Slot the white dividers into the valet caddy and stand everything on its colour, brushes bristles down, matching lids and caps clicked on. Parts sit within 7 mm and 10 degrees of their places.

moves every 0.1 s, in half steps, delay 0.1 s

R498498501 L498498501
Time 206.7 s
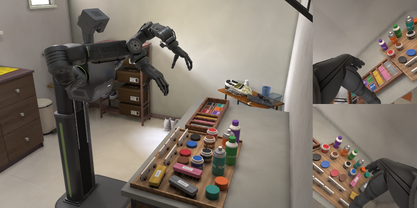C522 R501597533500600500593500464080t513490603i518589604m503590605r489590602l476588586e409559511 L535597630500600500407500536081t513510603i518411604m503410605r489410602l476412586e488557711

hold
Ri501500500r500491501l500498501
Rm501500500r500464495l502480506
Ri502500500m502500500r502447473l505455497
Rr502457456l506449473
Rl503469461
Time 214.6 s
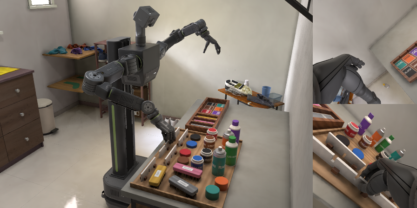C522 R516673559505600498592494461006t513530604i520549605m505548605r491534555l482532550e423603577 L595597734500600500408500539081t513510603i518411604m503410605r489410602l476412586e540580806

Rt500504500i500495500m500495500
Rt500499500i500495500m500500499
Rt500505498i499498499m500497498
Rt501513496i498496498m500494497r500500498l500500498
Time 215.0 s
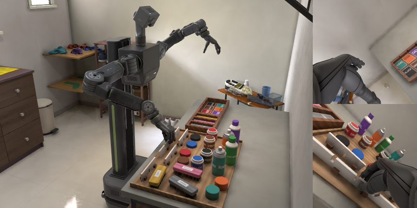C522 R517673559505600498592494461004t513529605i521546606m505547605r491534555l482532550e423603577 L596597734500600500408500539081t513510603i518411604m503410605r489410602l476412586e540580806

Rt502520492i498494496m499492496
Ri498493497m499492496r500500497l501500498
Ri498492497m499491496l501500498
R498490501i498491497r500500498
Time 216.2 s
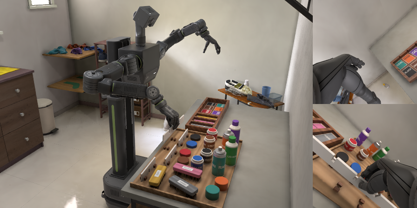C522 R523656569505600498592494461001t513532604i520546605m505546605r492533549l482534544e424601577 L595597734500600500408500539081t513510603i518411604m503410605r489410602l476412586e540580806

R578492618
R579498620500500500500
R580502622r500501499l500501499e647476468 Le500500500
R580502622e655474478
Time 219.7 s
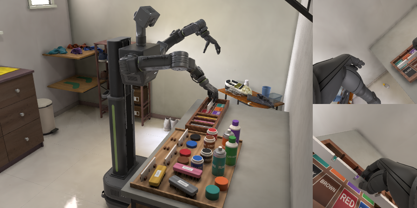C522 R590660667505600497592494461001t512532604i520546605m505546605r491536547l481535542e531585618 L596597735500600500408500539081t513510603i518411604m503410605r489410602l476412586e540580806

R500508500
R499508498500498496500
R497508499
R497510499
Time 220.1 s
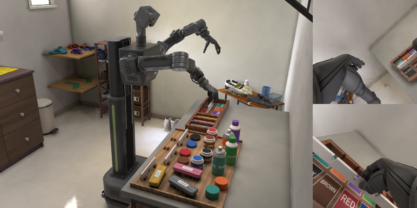C522 R591662667507600498592492462001t512532604i520546605m505546605r491536547l481535542e531586618 L596597735500600500408500539081t513510603i518411604m503410605r489410602l476412586e540580806

R497512499
R497514499
R497514499
R497514499
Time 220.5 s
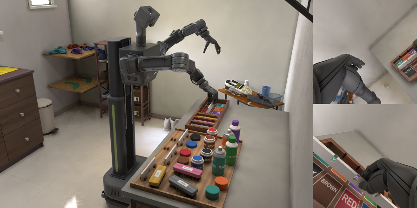C522 R591664667508600498592492462001t512532604i520546605m505546605r491536547l481535542e532588618 L596597735500600500408500539081t513510603i518411604m503410605r489410602l476412586e540580806

R497512499
hold
hold
hold
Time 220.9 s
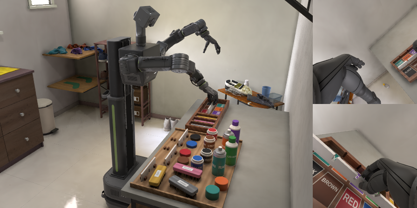C522 R591665667508600498592492462001t512532604i520546605m505546605r491536547l481535542e532588618 L595597735500600500408500539081t513510603i518411604m503410605r489410602l476412586e540580806

R497516499t502521491i497489495m500489494
R497526499t505533481i496482491m499483490r500500501l501499501
R497536499t507540472i495478488m498479486
R497540499t507540472
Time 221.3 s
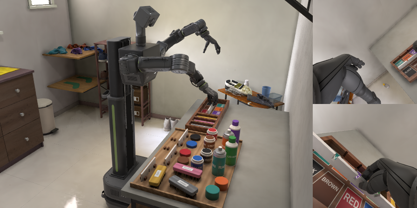C522 R591668667508600498592492462000t512533604i519546605m506545605r491536547l482535543e532590619 L595597735500600500408500539081t513510603i518411604m503410605r489410602l476412586e540580806

R497538499r500501499l500501500
R497534499
R497532499
R497534499501500502500
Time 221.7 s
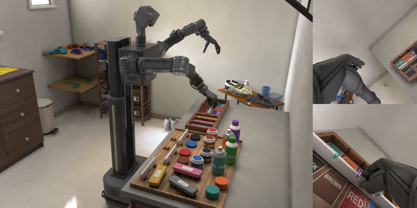C522 R591671667508600498592492462000t512534604i520546605m505546605r491536547l482535543e532592619 L595597735500600500408500539081t513510603i518411604m503410605r489410602l476412586e540580806

hold
Rt508540471i495479488
R496526497
hold
hold
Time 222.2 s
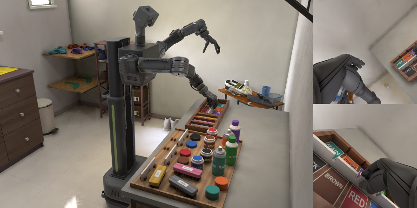C522 R591672667508600498592491462000t512534603i520546605m505546605r491536547l482536543e533593620 L595597735500600500408500539081t513510603i518411604m503410605r489410602l476412586e540580806

R496520497
R496514497
R496508497
R497504499t505532481i496483492m499483490
R497502499t501512496i499494498m500494498
R497502499t500499500i500501500m500501500
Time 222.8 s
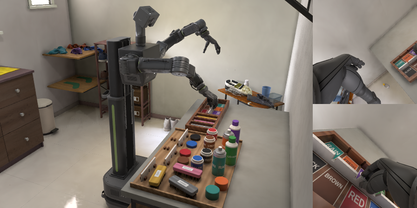C522 R591672667508600498592492462000t512534603i520546605m505546605r491536547l482536543e533593619 L595597735500600500408500539081t513510603i518411604m503410605r489410602l476412586e540580806

R497502499i499501500m500501500
Rt500499500i499502500m500502500
Rt500499500i500502500m500502500
Rt500495500i500506500m500505500r500499501l500499501
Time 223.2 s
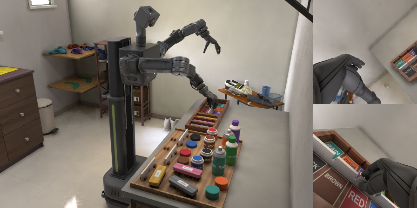C522 R591672667507600498592493462004t512531604i520548605m505548605r491536547l482536543e533593619 L596597735500600500408500539081t513510603i518411604m503410605r489410602l476412586e540580806

Rt500493500m500505500r500500503
Rt500495500i500503500r500499504l500499503
Rr500497504l501498505
R497490499r500498505l500499503
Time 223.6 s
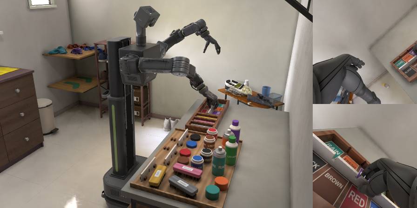C522 R591672667507600498592493462016t512525604i520554605m505553605r491535550l481534545e533593619 L596597735500600500408500539081t513510603i518411604m503410605r489410602l476412586e540580806

R497476499l500500502
R497454499l500500501
R497430499r500500502l501499502
R497406499
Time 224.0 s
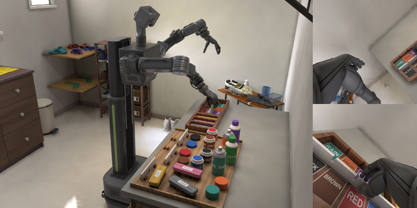C522 R591668667507600498592492462016t512525604i520553605m505554605r491534554l481533548e532589618 L596597735500600500408500539081t513510603i518411604m503410605r489410602l476412586e540580806

R497386499
R497372499
R497368499
R497378499e476426496
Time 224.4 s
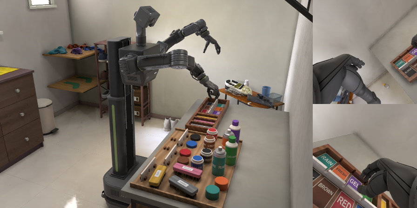C522 R591653667507600498592492462016t512525604i520553605m505554605r491533556l482532550e530581616 L596597735500600500408500539081t513510603i518411604m503410605r489410602l476412586e540580806

R497400499e476428505
R497430499e481440511
R497460499
hold
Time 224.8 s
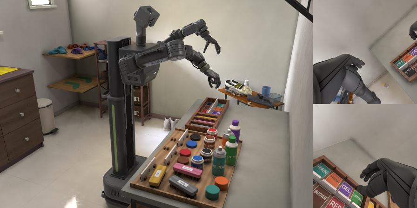C522 R591636667507600498592492462016t512525604i520553605m505554605r491533556l482532550e526569616 L595597735500600500408500539081t513510603i518411604m503410605r489410602l476412586e540580806

hold
hold
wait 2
R494502505505500502500
R484510518521504508500
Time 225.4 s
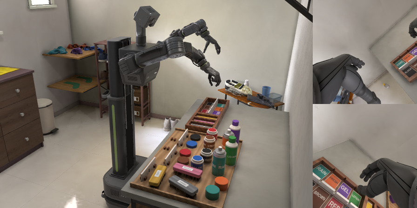C522 R591634667507600498592493462016t512525604i520553605m505554605r491533556l482532550e525567617 L596597735500600500408500539081t513510603i518411604m503410605r489410602l476412586e540580806

R470520539543508515500
R452526562568516527500e500544462
R436518585595524537500e498562448
R426498606621534551500e492580435
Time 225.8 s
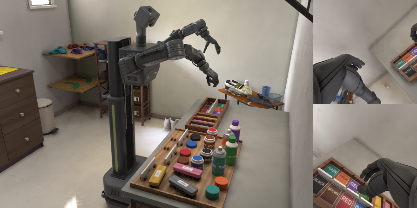C522 R587636673500599516591506459016t512525604i520553605m505554605r491533556l482532550e525571614 L596597735500600500408500539081t513510603i518411604m503410605r489410602l476412586e540580806

R422462612643546563500e483600422
R430416600663560578500e471618414
R448366567679572593500e455636409
R478326510691582609500e433644405
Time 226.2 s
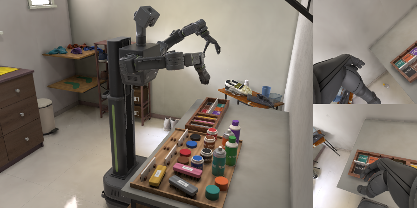C522 R574629695486550586565570470016t512525604i520553605m505554605r491533556l482532550e521589599 L596597735500600500408500539081t513510603i518411604m503410605r489410602l476412586e540580806

R513304434698588623500
R545310348703590634500
R563344264706588642500
R566400195708586645500
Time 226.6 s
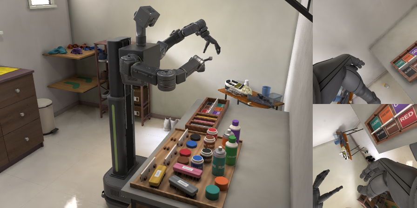C522 R576600690525462589514592536016t512525604i520553605m505554605r491534556l482532550e511606587 L596597735500600500408500539081t513510603i518411604m503410605r489410602l476412586e540580806

R550468151707582643500
R519532137704580636500
R480584149697580626500e317552465
R442618180687580615500
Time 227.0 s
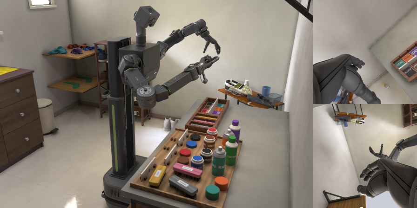C522 R588590629594466490508495600016t512525604i520553605m505554605r491534556l482532550e477624575 L596597734500600500408500539081t513510603i518411604m503410605r489410602l476412586e540580806

R408636225673582604500e341494482
R383638276656582597500e361470486
R366628329639582589500e383452491
R357610380621580582500e406440493
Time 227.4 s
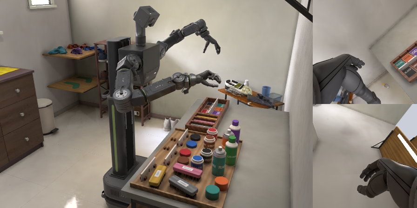C522 R576611587581541457559442556016t512525604i520553605m505554605r491534556l482532550e458623572 L595597734500600500408500539081t513510603i518411604m503410605r489410602l476412586e540580806

R358588423602574576500e422434495
R365566458585566568500e441434497
R379548482568556561500e453440498
R395532497553546552500e471448500
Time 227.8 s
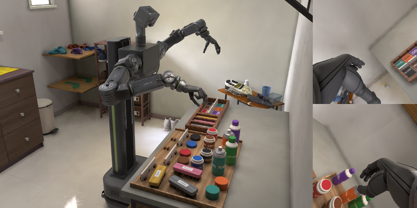C522 R553629572537589475591460491016t512525604i520553605m505554605r491534556l482532550e443613571 L595597734500600500408500539081t513510603i518411604m503410605r489410602l476412586e540580806

R415520507540536543500e480462500
R438512509528526531500e487470500
R461506507517516521500e493484499
R478502504e500492500
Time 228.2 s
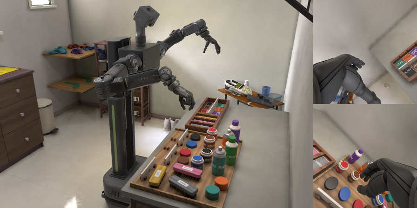C522 R537634572508600496592491463016t512525604i520553605m505554605r491534556l482532550e438604571 L595597734500600500408500539081t513510603i518411604m503410605r489410602l476412586e540580806

hold
hold
hold
hold
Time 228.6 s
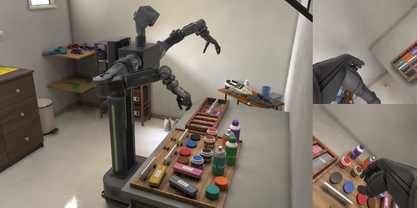C522 R536634573504600498592495460016t512525604i520553605m505554605r491534556l482532550e438604571 L595597734500600500408500539081t513510603i518411604m503410605r489410602l476412586e540580806

hold
hold
R499498503
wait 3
R498516501502500499500i500501500m500501500
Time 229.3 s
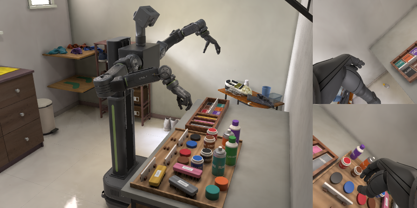C522 R536634573504600498592495461016t512525604i520553605m505554605r491534556l482532550e439605571 L595597734500600500408500539081t513510603i518411604m503410605r489410602l476412586e540580806

R498536501
R500566500
R498590501
R498604501
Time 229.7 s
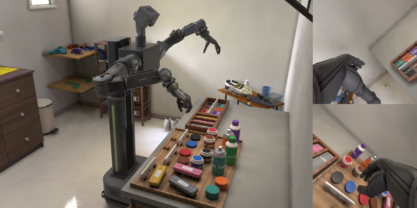C522 R536638573505600498592495460017t512525604i520554605m505555605r491534556l482532550e438604571 L595597734500600500408500539081t513510603i518411604m503410605r489410602l476412586e540580806

R498606501
R496590502
R496568502499500498500
R496540502
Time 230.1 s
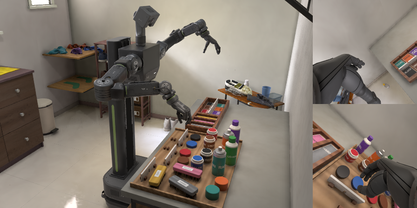C522 R536656573505600499592495461017t512525604i520554605m505555605r491534556l482532550e437612573 L595597734500600500408500539081t513510603i518411604m503410605r489410602l476412586e540580806

hold
R498506501
hold
hold
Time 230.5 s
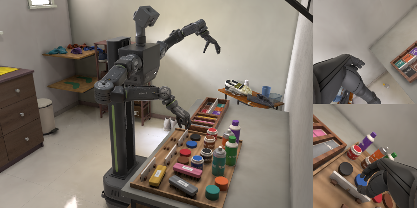C522 R536660573505600498592495460017t512525604i520554605m505555605r491534556l482532550e437613573 L595597734500600500408500539081t513510603i518411604m503410605r489410602l476412586e540580806

hold
R498512501
R496528502
R496544502
